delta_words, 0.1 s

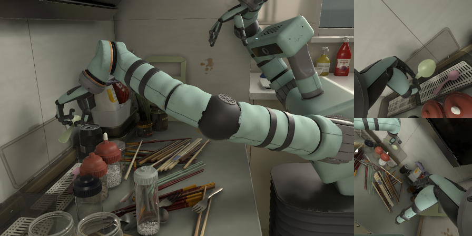R 156 56 946, 0 100 0, -99 0 14, 81, tips 13 -10 103, 18 89 104, 3 90 105. L -264 240 715, -7 100 0, 99 7 9, 0, tips 15 -29 91, 16 -44 91, 6 -37 56. Camera 417, 0 29 96, 100 2 0

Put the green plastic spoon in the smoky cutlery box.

R right 0 tipaway 0 L left 28 down 32 near 4 ccw 4 tipright 1 open 1t500497498i500502499m500500500
